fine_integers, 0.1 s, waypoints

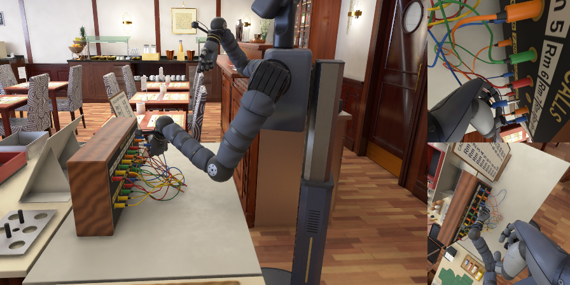R 398 -129 520, -2 91 -41, 32 -38 -87, 11, tips 17 29 106, 17 66 108, 6 43 74, -10 41 66, -21 39 59. L 609 -41 177, 70 -69 -15, 13 -9 99, 2, tips 16 -34 106, 20 -57 108, 6 -45 62, -10 -44 56, -22 -42 51. Camera -27 1197 635, 25 -92 -31, -96 -26 1
39786,-12947,51964,-19708,-3330,-1940,1066,1711,2889,10613,1732,6592,10795,636,4318,7414,-1015,4063,6625,-2143,3861,5923,60915,-4076,17672,16104,7046,5612,186,1626,-3411,10631,1963,-5686,10816,634,-4509,6223,-1031,-4351,5566,-2226,-4248,5074

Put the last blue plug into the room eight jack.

39781,-12937,51964,-19709,-3332,-1938,1104,1710,2884,10614,1686,6655,10788,634,4402,7356,-1018,4067,6642,-2066,3874,5890,62623,-3415,17779,16072,7018,5690,52,1854,-4460,10128,2063,-4654,10230,635,-4448,6249,-973,-4219,5569,-2187,-4256,5080
